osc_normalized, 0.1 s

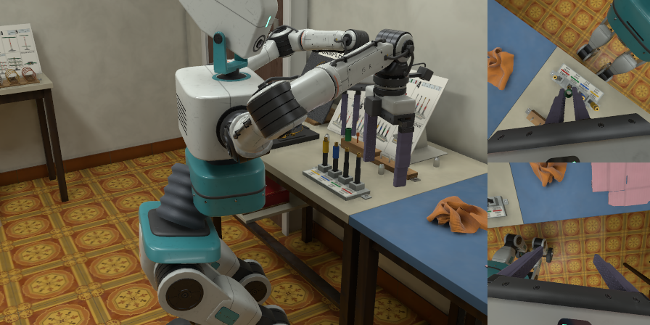R 306 -405 243, 0 0 -100, 0 -100 0, 128. L 418 19 169, -13 -23 -97, -86 51 0, 18. Base. Camera -241 -1393 718, 22 90 -39, 97 -24 -2

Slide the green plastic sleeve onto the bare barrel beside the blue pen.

[0.000, 0.000, 0.000, 0.000, 0.000, 0.000, -1.00, -0.010, -0.017, -0.043, 0.000, 0.000, 0.000, 1.00, 0.000, 0.000, 0.000]
